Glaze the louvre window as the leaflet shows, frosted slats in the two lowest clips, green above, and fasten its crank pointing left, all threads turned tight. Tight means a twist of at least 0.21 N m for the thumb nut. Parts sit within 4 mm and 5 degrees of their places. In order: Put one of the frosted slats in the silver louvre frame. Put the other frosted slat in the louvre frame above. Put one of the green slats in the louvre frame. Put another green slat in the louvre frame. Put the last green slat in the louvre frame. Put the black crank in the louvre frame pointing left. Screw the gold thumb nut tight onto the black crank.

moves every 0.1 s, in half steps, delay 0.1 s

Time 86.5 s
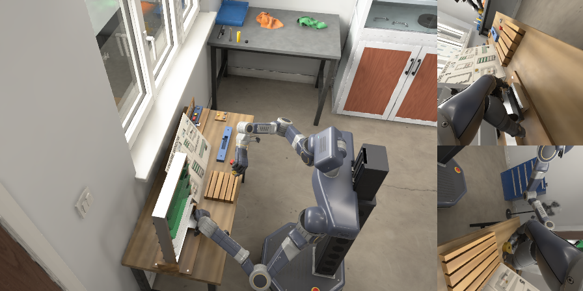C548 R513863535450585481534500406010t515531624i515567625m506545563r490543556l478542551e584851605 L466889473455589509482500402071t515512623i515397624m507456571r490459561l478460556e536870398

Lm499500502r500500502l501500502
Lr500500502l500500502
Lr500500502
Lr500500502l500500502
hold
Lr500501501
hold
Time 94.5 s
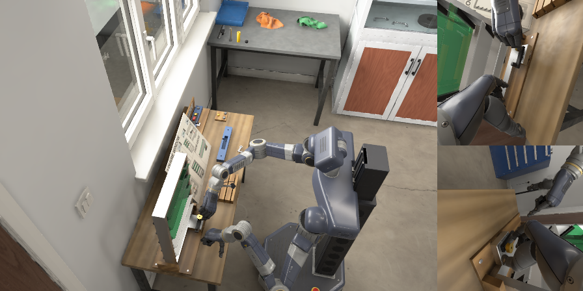C548 R469885483443582491516500401019t515525624i515573626m506543573r490540565l479539559e544854564 L483877436473591470575500433071t515512623i515396624m506456574r490460566l479461560e554874384

R489500459e484488466
R536498472l500500501e502494509
R564496501i500499500e518508540
R550498528e523518543
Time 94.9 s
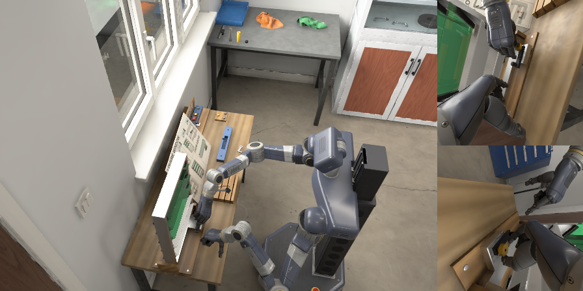C548 R468885479443582492515501401022t511520625i515570626m506543574r490541566l479539559e544854564 L482877436473591470574500433071t515512623i515396624m506456574r490460566l479461560e554874384

R516498541t504506499e516508531
R468500530
R440500504
R452498478t500499500
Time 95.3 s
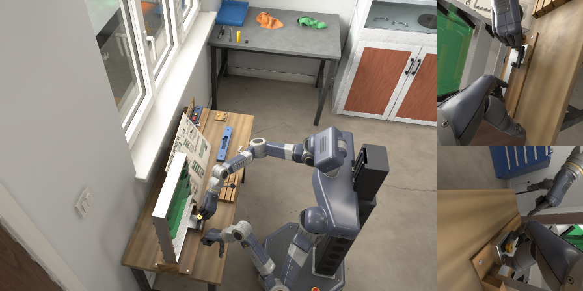C548 R469885483443582491516500401019t515525624i515574626m506543574r490541566l479539560e544854564 L483877436473591470575500433071t515512623i515396624m506456574r490460566l479461560e554874384

R489500459
R535498470
R565496500e518508540
R552498527t502504500
